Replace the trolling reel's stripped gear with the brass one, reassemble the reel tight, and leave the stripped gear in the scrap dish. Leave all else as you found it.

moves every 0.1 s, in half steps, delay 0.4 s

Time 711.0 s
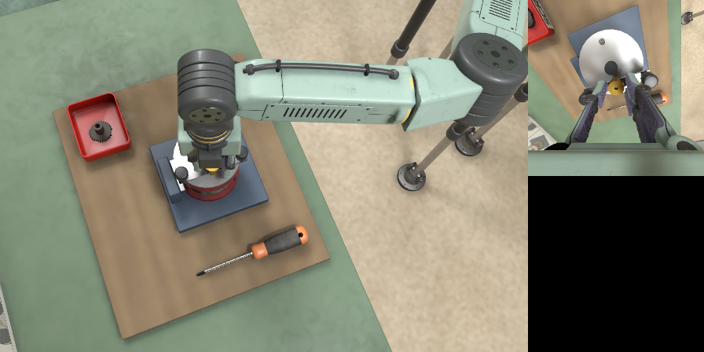C571 R490707325500600500599500513031e579659336

hold
R502500499500502500494
R502500499500510500500
R500500500500550500500
R500500500500594500500e501512496
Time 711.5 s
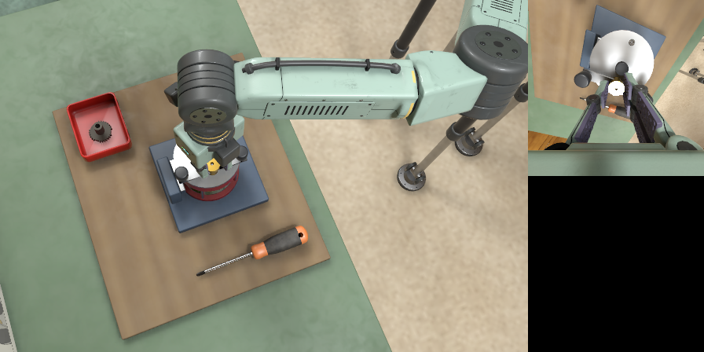C571 R490707325500600500577500564024e579656337

R500500500500618500500
R502500499500622500500e498516494
R502500499500620500500
R502500499500622500500e496514495
R500500500500624500500
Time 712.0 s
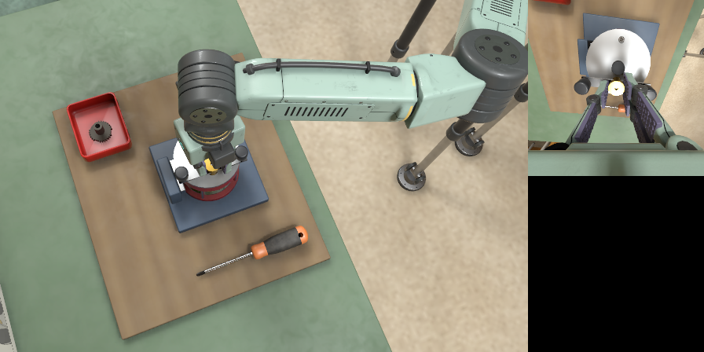C571 R490707325500600500594501534023e579658336

R499500498500624500500e495512497
R499500498500624500500
R499500498498624501500e495510497
R499500498498624501500
R499500498498624501500e499508498
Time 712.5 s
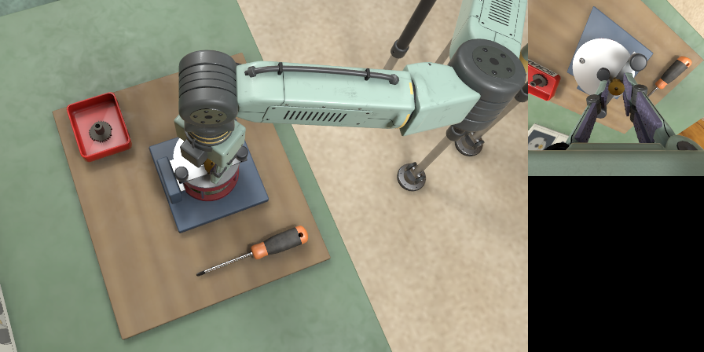C571 R490707325500600500572500431023e579662335

R499500498498620501500
R499500498498622501500e499506498
R497500499500622500500
R497500499500622500500e500506500
R498500501501620502500
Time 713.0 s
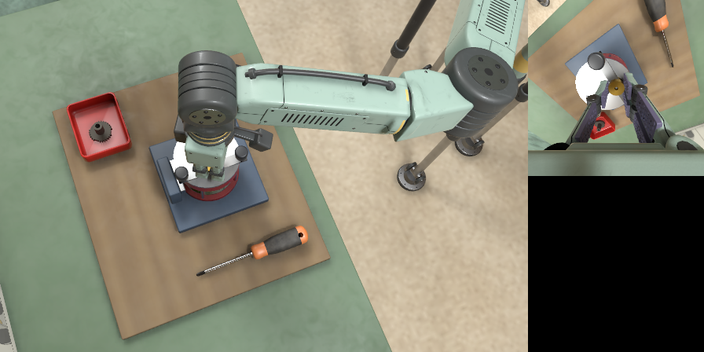C571 R490707325500600500469500405023e578665334

R498500501501622502500e499506498
R498500501501622502500
R498500501498616501500e502506499
R498500501500576500500
R498500501500530500500
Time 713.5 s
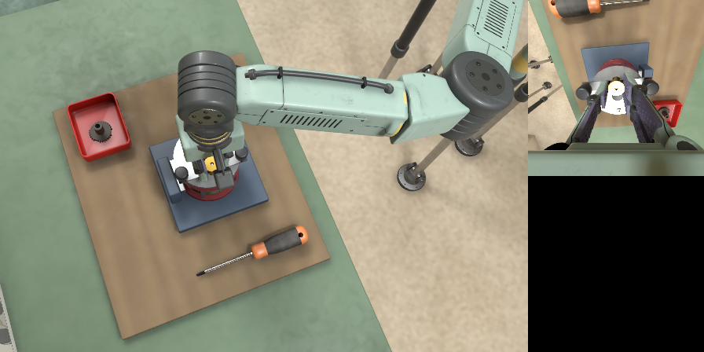C571 R490707325500600500401500485023e578668334

hold
hold
R498500501501500502510
R498500501501500502507
hold
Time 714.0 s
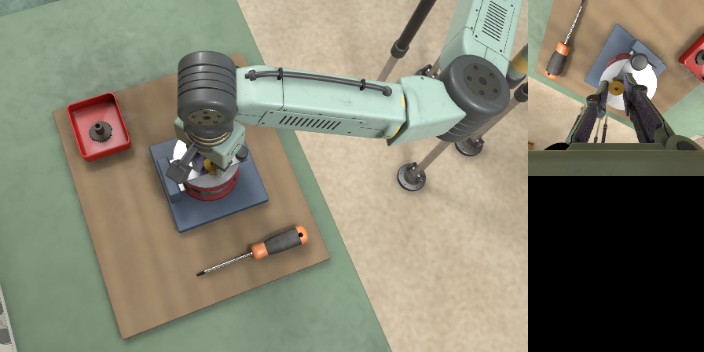C571 R490707325500600500418500558023e577669334

hold
R502500499500490500500
R502500499500450500500
R500500500500406500500e503488501
R500500500500382500500
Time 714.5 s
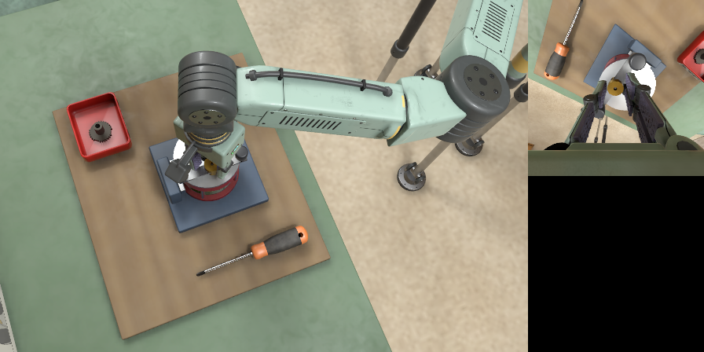C571 R490707325500600500419499559031e577669334

R500498500500376500500
R500500500502378499500e501492502
R500500500502378499500
R500500500500376500500e505486503
R500500500500378500500
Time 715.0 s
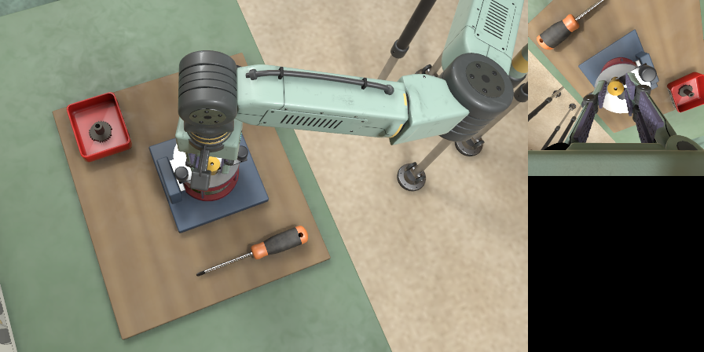C571 R490707325499600500400500506030e578668334

R500500500500376500500
R500500500500378500500e499488503
R500500500500380500500
R500498500500378500500e501486504
R500500500500378500500
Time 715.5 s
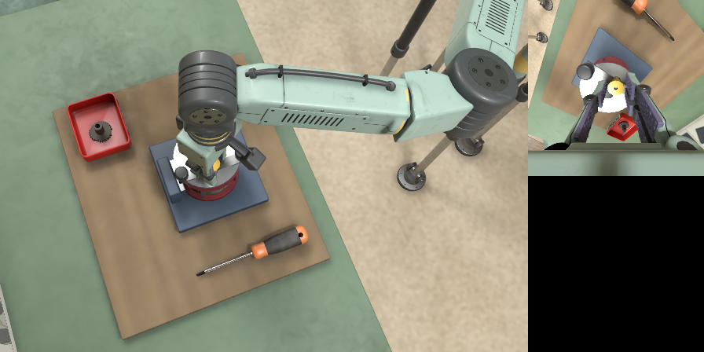C571 R490707325500600500451500413030e578665334

R500500500500378500500e501486504
R500500500501380502500
R500500500501380502500e506480505
R502500499500380500500
R500498500500376500500
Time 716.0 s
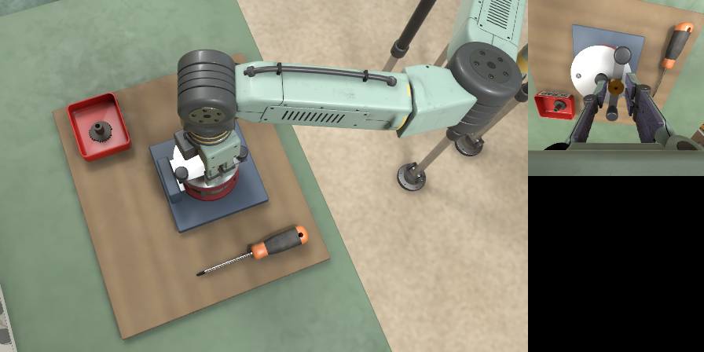C571 R490707325500600499557499418030e578663335

R500500500501376502500e501484504
R500500500501384502489
R502500499500428500500
R500500500502472499500
hold
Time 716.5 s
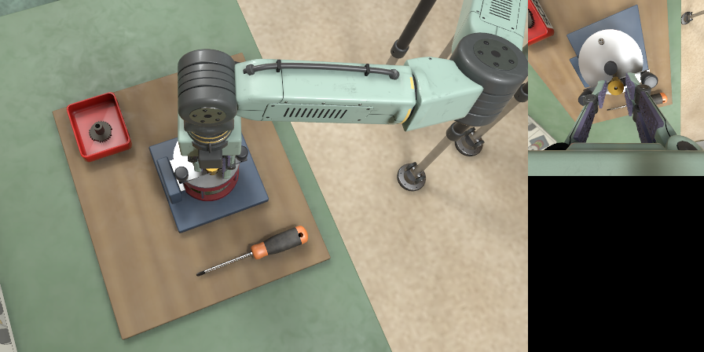C571 R490707325500600499599500513030e579659336

hold
hold
R500500500500510500494
R500500500500550500500e500500500
R500500500500594500500
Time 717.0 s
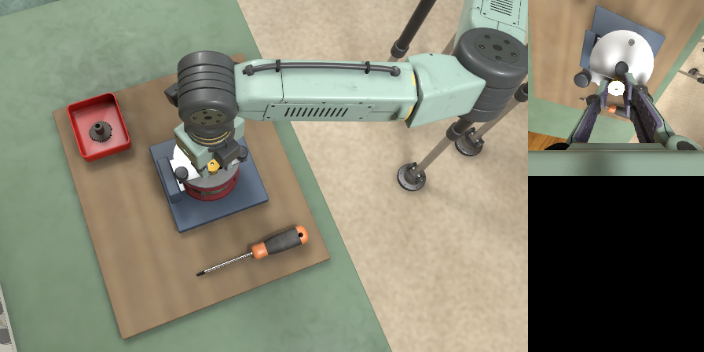C571 R490707325500600500577500564024e579657337

R500500500500616500500
R500500500500622500500e501514496
R500500500500622500500
R500500500498622501500e501512496
R500500500500622500500
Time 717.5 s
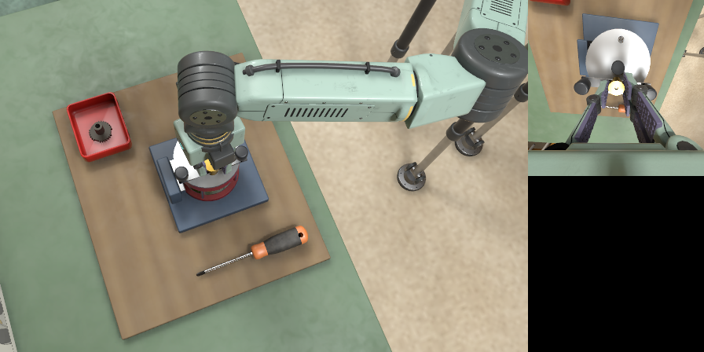C571 R490707325500600500594500533023e579658336

R500500500500620500500e497514497
R500500500500624500500
R500500500500622500500e501510497
R499500498500622500500
R499500498500624500500e497510499
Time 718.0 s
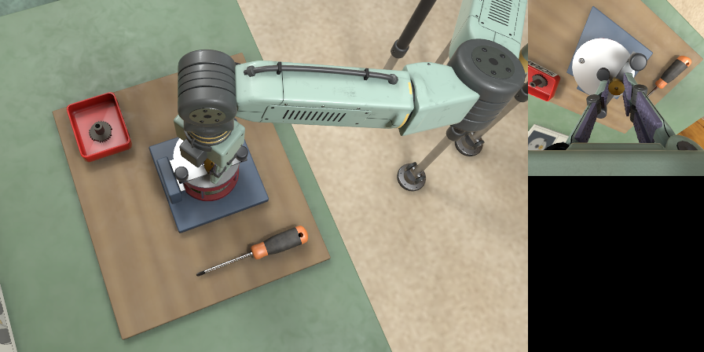C571 R490707325500600500579500439023e579662335

R499500498500620500500
R499500498501620502500e501506497
R500500500501622502500
R498500501500624500500e500506500
R498500501498622501500
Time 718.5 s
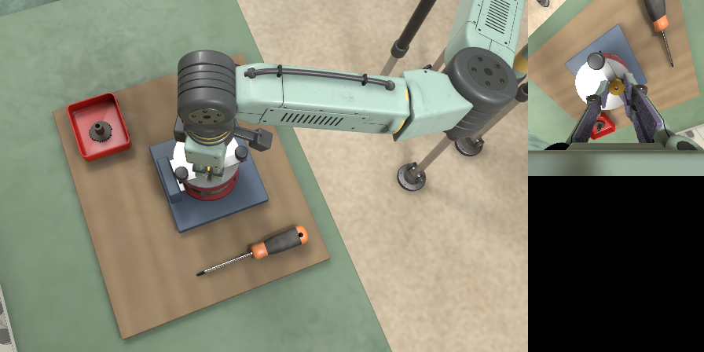C571 R490707325500600500469500405023e578665334

R498500501500622500500e500508500
R498500501500624500500
R498500501500614500500e500504500
R498500501500572500500
hold
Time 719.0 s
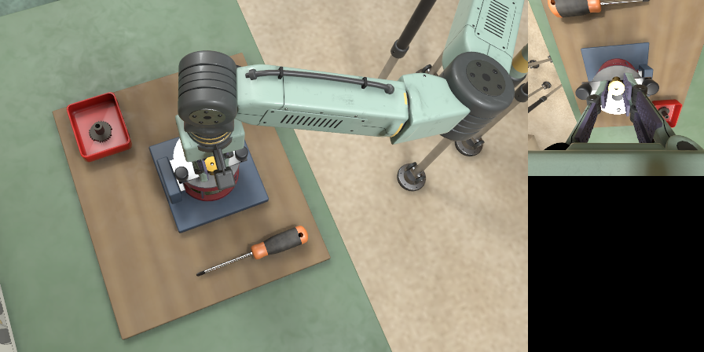C571 R490707325500600500401500484023e578668334

hold
hold
R498500501500500500510
R498500501500500500507
hold
